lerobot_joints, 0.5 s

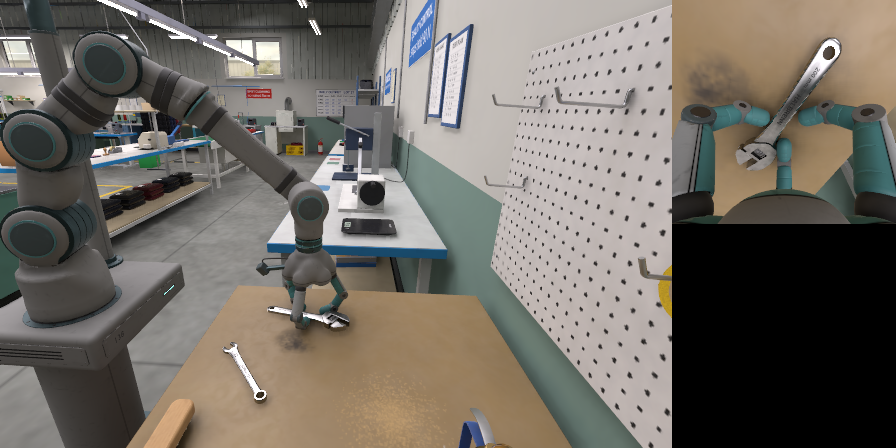R joints -16 14 21 98 0 47 -62, 536 72 -2, 0 0 -100, 22 98 0, 43, tips 0 -32 160, 27 15 160, -27 16 160. Camera 636 -570 467, -6 94 -34, 100 7 1
{"j1.pos": -15.6, "j2.pos": 14.0, "j3.pos": 20.7, "j4.pos": 98.0, "j5.pos": -0.2, "j6.pos": 47.4, "j7.pos": -61.7, "grip.pos": 23, "thumb_x.pos": 0.0, "thumb_y.pos": -31.6, "thumb_z.pos": 160.5, "index_x.pos": 27.5, "index_y.pos": 15.4, "index_z.pos": 160.3, "middle_x.pos": -26.8, "middle_y.pos": 15.9, "middle_z.pos": 160.3}

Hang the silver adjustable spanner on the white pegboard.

{"j1.pos": -15.6, "j2.pos": 14.3, "j3.pos": 20.9, "j4.pos": 97.9, "j5.pos": -0.2, "j6.pos": 47.0, "j7.pos": -61.2, "grip.pos": 19, "thumb_x.pos": 0.0, "thumb_y.pos": -26.6, "thumb_z.pos": 161.3, "index_x.pos": 23.6, "index_y.pos": 14.2, "index_z.pos": 161.1, "middle_x.pos": -23.5, "middle_y.pos": 13.0, "middle_z.pos": 161.1}
